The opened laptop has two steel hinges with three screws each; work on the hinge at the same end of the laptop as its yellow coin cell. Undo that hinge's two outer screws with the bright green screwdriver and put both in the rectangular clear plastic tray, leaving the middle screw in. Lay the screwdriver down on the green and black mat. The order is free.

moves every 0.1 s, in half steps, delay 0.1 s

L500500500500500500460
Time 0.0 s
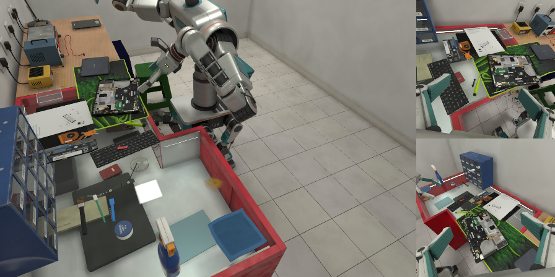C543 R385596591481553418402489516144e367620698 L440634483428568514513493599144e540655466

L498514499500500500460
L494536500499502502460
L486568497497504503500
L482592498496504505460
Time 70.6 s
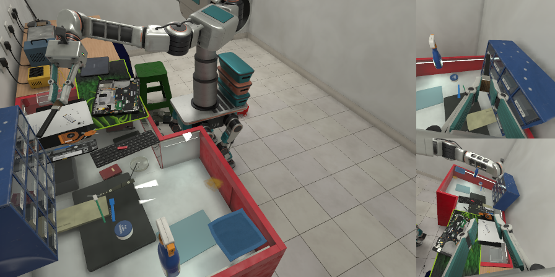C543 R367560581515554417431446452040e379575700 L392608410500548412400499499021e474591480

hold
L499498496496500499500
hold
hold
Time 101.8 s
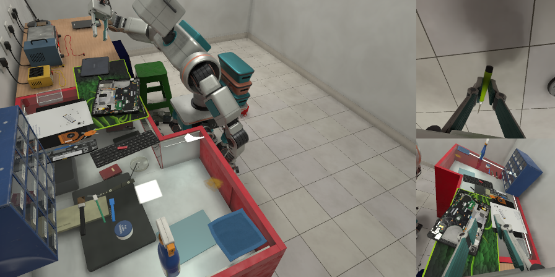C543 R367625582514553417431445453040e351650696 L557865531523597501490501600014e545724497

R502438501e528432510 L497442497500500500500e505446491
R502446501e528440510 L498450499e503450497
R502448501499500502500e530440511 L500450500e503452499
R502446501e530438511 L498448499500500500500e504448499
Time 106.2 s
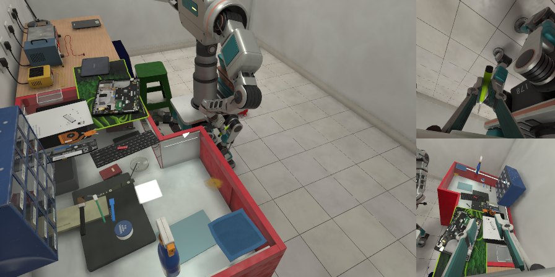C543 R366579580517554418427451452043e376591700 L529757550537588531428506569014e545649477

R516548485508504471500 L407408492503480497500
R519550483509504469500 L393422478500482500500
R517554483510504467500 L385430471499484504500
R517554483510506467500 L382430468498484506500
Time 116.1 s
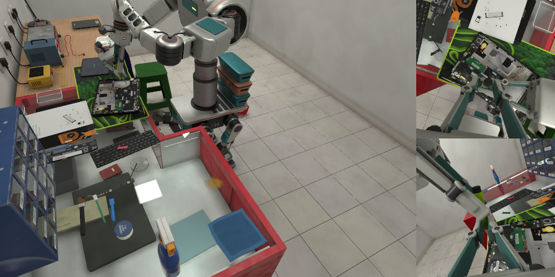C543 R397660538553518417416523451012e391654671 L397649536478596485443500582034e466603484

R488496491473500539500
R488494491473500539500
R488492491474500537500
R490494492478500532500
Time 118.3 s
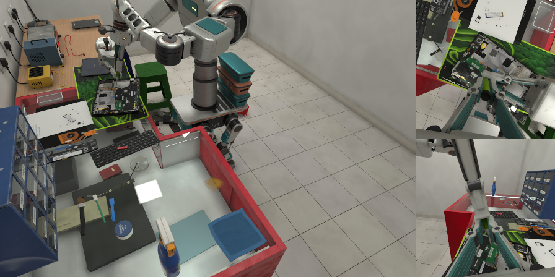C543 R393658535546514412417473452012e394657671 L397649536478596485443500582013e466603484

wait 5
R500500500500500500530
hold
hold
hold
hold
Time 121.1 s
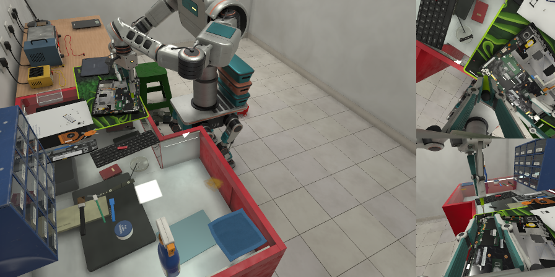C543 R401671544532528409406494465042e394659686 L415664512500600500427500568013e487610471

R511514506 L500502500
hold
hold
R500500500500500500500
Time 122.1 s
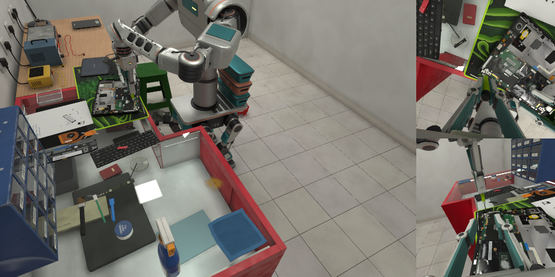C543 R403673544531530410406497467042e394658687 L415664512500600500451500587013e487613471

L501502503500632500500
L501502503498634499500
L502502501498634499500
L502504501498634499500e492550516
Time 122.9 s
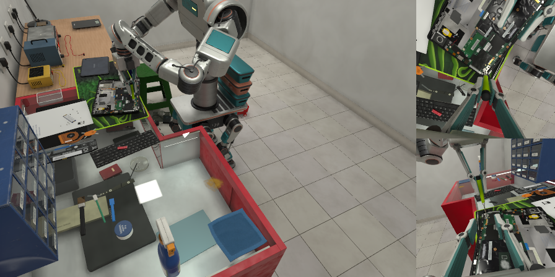C543 R403673544531530410406497467042e394658687 L415665512499600500586500551013e485628475

hold
hold
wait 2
L501500498
L499502496
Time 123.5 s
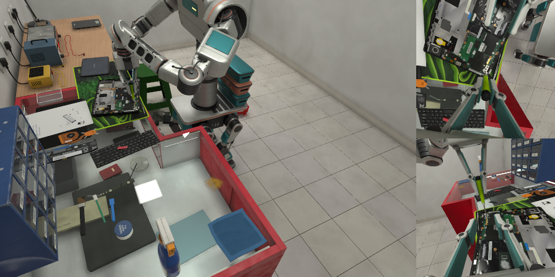C543 R403673544531530410406497467042e394658687 L415665512500600500592500540013e485630476

L499504496
L499506496
L501506498
hold
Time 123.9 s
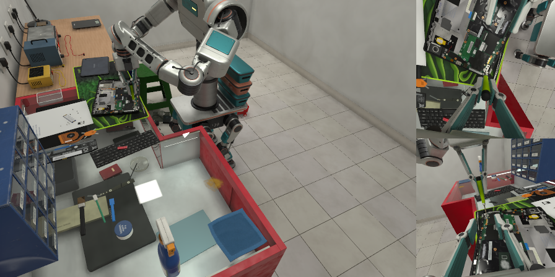C543 R403673544531530410406497467042e394658687 L415666512500600500592500540013e485630476

L500504500
L500504500
L500506500
hold
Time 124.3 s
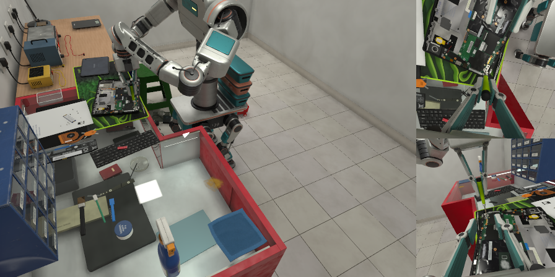C543 R403673544531530410406497467042e394658687 L415667512500600500592500540013e486631476

L500504500
L500504500
L500506500
L500500500
hold
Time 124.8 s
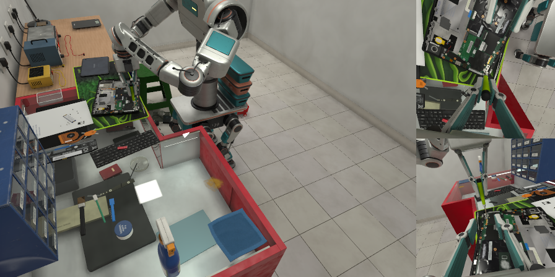C543 R403673544531530410406497467042e394658687 L415667512500600500592500540013e486632476

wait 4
L500502500
L500504500
L500506500
L500508500
hold
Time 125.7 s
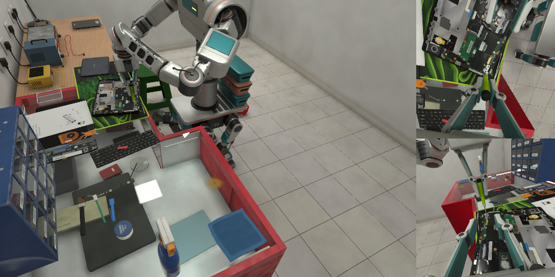C543 R403673544531530410406497467042e394658687 L415667512499600500592501540013e486632476

hold
L500508500500454500500
L500508500500408500500
L500508500500372500500
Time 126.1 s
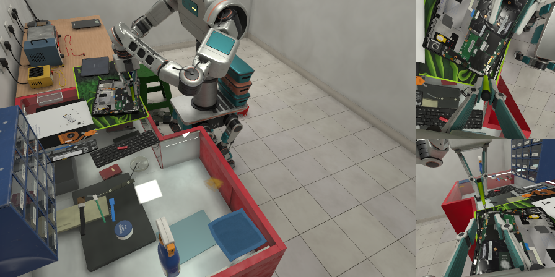C543 R403673545531530410406497467042e394658687 L415667512499600500586501551013e486631476

L500508500500362500500e508462484
L500508500500358500500e505462487
L500508500500356500500e507464488
L500508500500356500500
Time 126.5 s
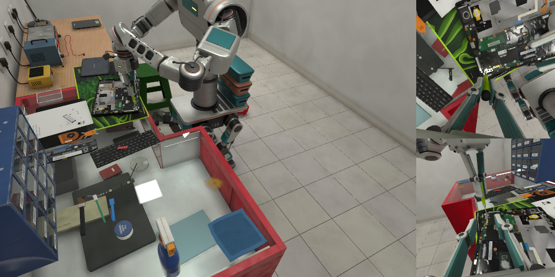C543 R403673545531530410406497467042e394658687 L415667512500600500523501597013e487624473

L500508500500356500500
L500508500500356500500
L500508500500356500500
L500508500500358500500
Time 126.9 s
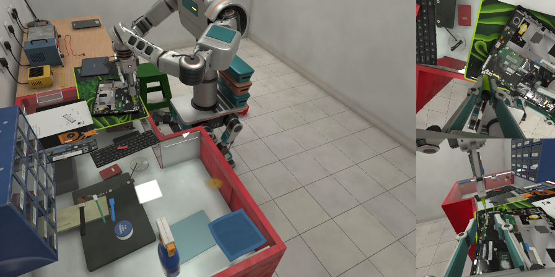C543 R403673545531530410406497467042e394658687 L415667512500600500443500582013e487616471

L501508498500358500500
L501508498500358500500
L501508498500356500500e504472495
L501508498500356500500
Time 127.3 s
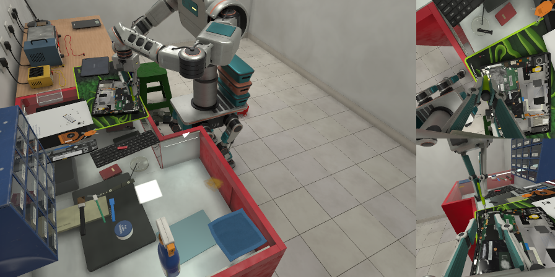C543 R403673545531530410406497467042e394658687 L415667512500600500401500513013e488609470

L501508498500356500500
L499508497500356500500
L499508497498356499500
L499508497498356499500
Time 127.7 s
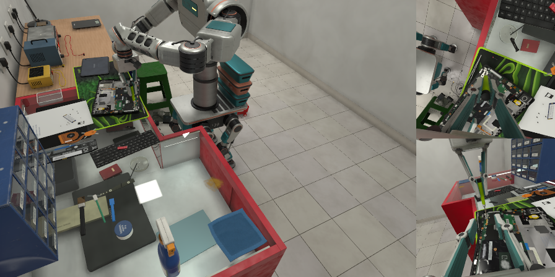C543 R403673545531530410406497467042e394659687 L415667512500600500424500435013e488603470

L501508498498358499500
L501508498500358500500
L501508498500358500500
L501508498500356500500
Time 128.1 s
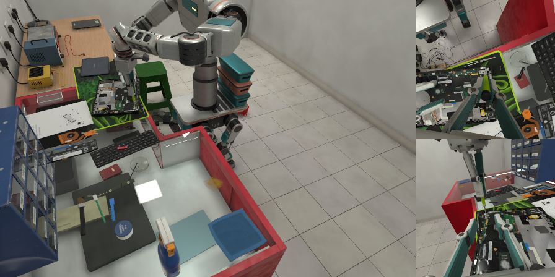C543 R403673545531530410406497467042e394659687 L415667512499600500497500400013e488597470

L501508498500356500500
L501508498500356500500
L501508498500356500500
L501508498500356500500
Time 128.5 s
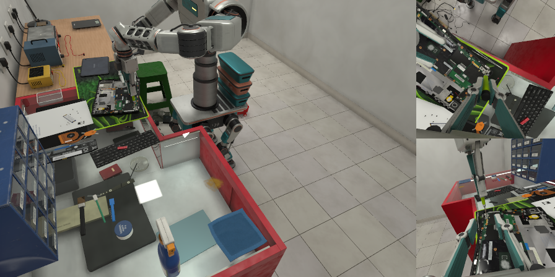C543 R403673545531530410406497467042e394659687 L415667512499600500579501439013e488588471

L501508498500358500500
L501508498500358500500
L501508498500364500500
L500502500500402500500
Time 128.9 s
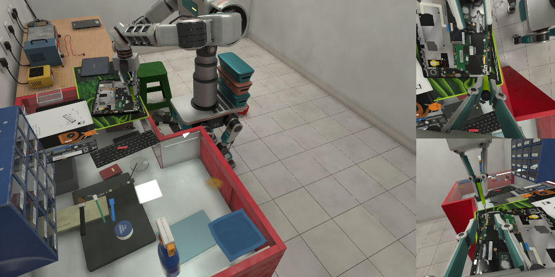C543 R403673545531530410406497467042e394659687 L415667512499600500600501507013e487583472

L500496500498456499500
L500494500498528499500
L500494500500586500500
L500498500501624498500
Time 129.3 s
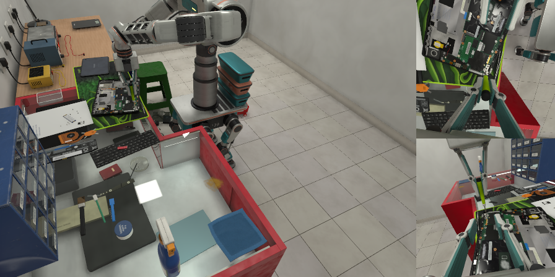C543 R403673544531530410406497467042e394659687 L415666512500600499597500526013e487580473

L501500498500638500500
L501502498500640500500
L500500500500640500500
L500500500498642499500
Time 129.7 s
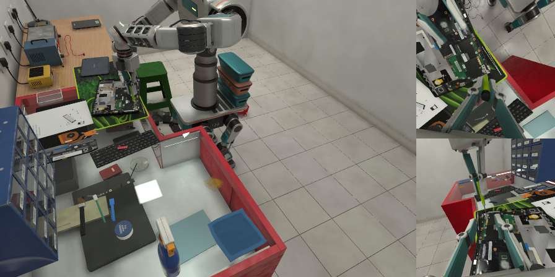C543 R403673544531530410406497467042e394658687 L415666512500600500586500449013e488586471

L500500500498642499500
L500500500498642499500
L499500502500640500500
L499500502500642500500
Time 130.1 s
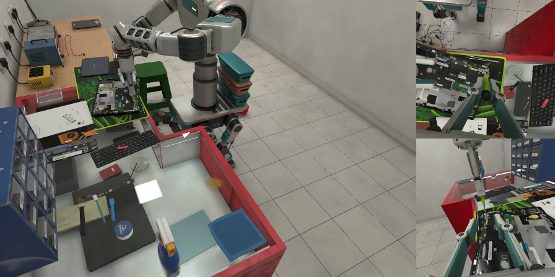C543 R403673544531530410406497467042e394658687 L415666512500600500509500400013e488594470

L500502500501642498500
L500502500498642499500
L500502500498640499500
L500500500500640500500
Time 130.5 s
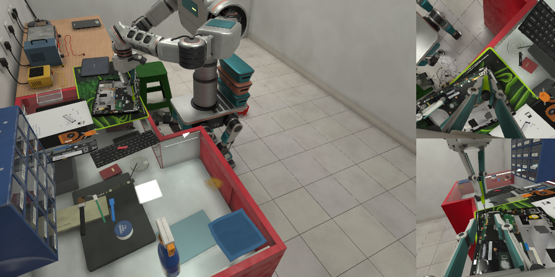C543 R403673544531530410406497467042e394658687 L415666512500600500440500420013e488599470

L500500500500642500500
L500500500500642500500
L500500500498642499500
L500500500498642499500
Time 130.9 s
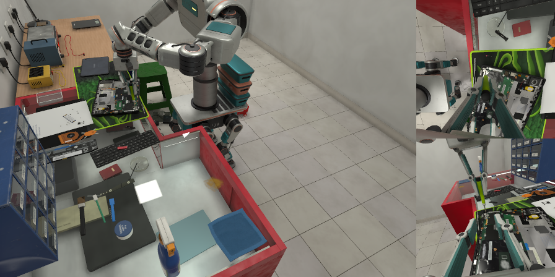C543 R403673544531530410406497467042e394658687 L415666512500600500400500491013e488606470

L500500500500642500500
L500502500500640500500e497546508
L500500500500640500500
L500500500500640500500
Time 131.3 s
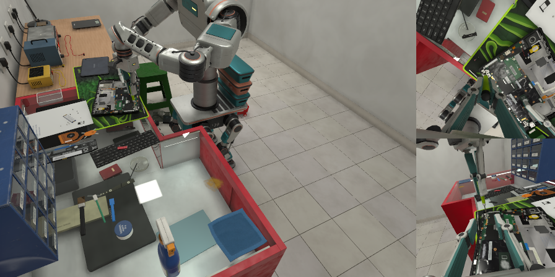C543 R403673544531530410406497467042e394658687 L415666512500600500434500575013e487614471

L500500500498642499500
L500502500500642500500
L500502500500642500500e495550513
L500500500500642500500
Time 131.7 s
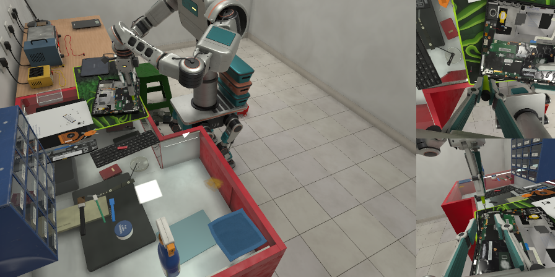C543 R403673544531530410406497467042e394658687 L415666512500600500512500599013e487621473

L501500498498640499500
L500500500498640499500
L500500500500634500500e491546520
L500502500500596500500
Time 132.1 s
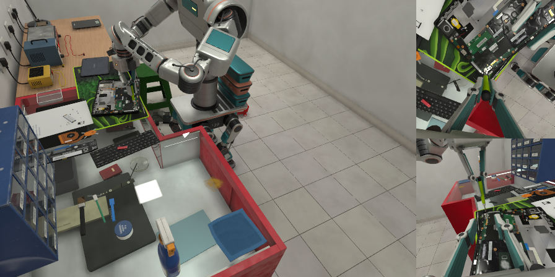C543 R403673544531530410406497467042e394658687 L415666512500600500575500566013e486627475

L500506500
L500506500
L500506500
L500508500
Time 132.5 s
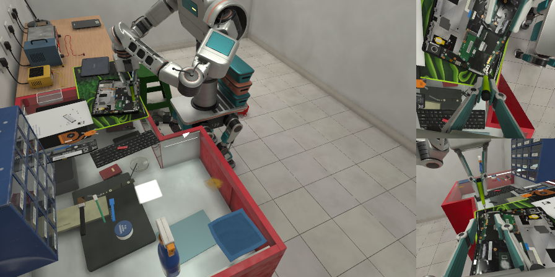C543 R403673544531530410406497467042e394658687 L415667512500600500592500539013e485632477

L500508500500500500500
L500510500
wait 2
L500510500500454500500
L500510500500406500500
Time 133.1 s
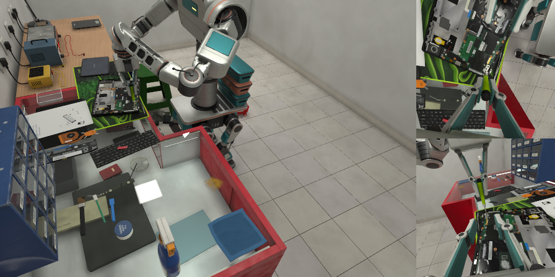C543 R403673545531530410406497467042e394658687 L415667512500600500592500539013e485633477

L500510500500370500500e511466483
L500510500502360501500e510464484
L500510500500356500500e510464484
L500510500500356500500
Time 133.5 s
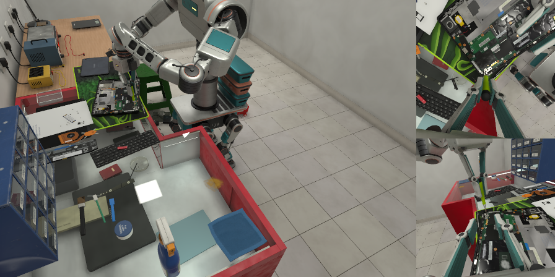C543 R403673545531530410406497467042e394658687 L415667512500600500552500585013e486627474

L500510500500356500500
L500510500500356500500
L501510498500356500500
L501510498500356500500
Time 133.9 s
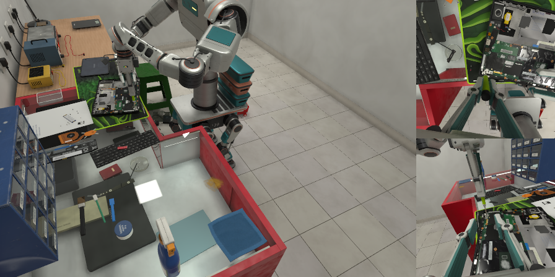C543 R403673545531530410406497467042e394658687 L415667512500600500472500596013e487619472

L501510498500356500500e505468493
L501510498500356500500
L501510498500356500500
L501510498500356500500
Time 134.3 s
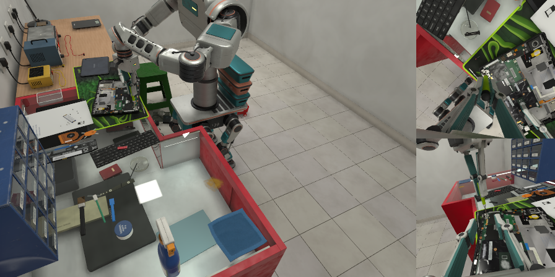C543 R403673545531530410406497467042e394658687 L415667512500600500410500543013e488612470

L501510498500356500500
L501510498500356500500
L501510498500356500500
L501510498500356500500
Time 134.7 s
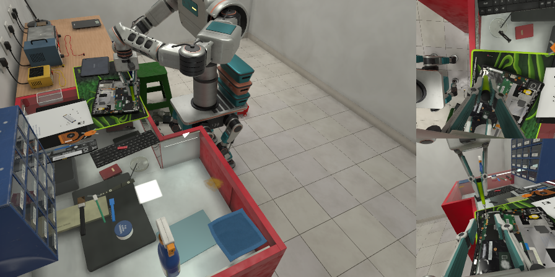C543 R403673545531530410406497467042e394658687 L415667512499600500407500462013e488605470

L501510498500356500500
L501510498501356498500
L501510498501354498500
L501510498501354498500
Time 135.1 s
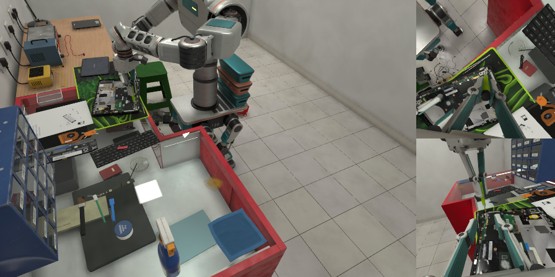C543 R403673545531530410406497467042e394658687 L415667512499600500466500406013e488599470

L501510498500356500500
L501510498500356500500
L501510498500356500500
L501510498500356500500
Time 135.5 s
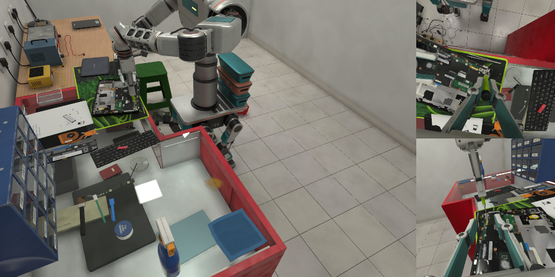C543 R403673545531530410406497467042e394658687 L415667512499600500547500412013e488592470

L501510498500356500500
L501510498500356500500
L503510499500356500500e499470508
L503508499500364500500e496462511
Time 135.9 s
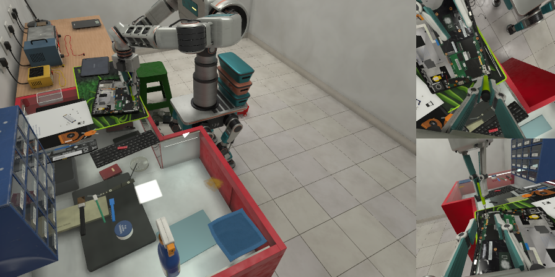C543 R403673545531530410406497467042e394658687 L415667512500600500597500476013e487585472

L503504499500402500500e499468508
L501498498500454500500
L501496498500526500500
L500496500500586500500
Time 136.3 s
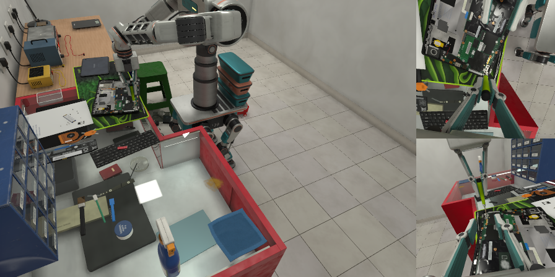C543 R403673545531530410406497467042e394658687 L415667512500600500593500536013e487580473

L500498500500624500500
L500500500500638500500
L500500500500640500500
L500500500500640500500
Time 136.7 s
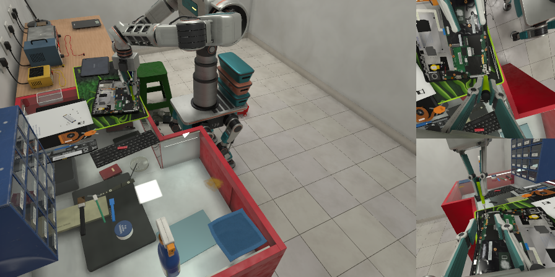C543 R403673544531530410406497467042e394658687 L415666512500600500597500478013e488585472

L500500500498640499500
L500500500498642499500
L500502500498642499500
L500502500500642500500
